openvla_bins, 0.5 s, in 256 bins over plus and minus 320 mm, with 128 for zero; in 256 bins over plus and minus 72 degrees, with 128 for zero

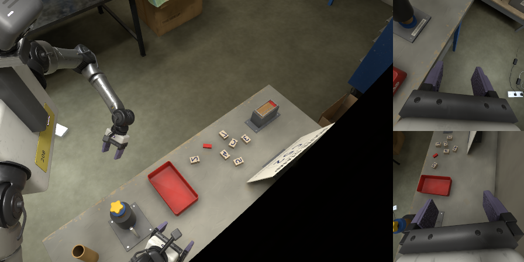R -65 340 887, 44 -20 88, 82 49 -30, 94. L -379 97 1242, -37 89 26, -86 -44 27, 60. Base. Camera 1251, 0 -53 -85

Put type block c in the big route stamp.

128 128 128 128 128 128 255 128 128 128 128 128 128 163 177 157 98
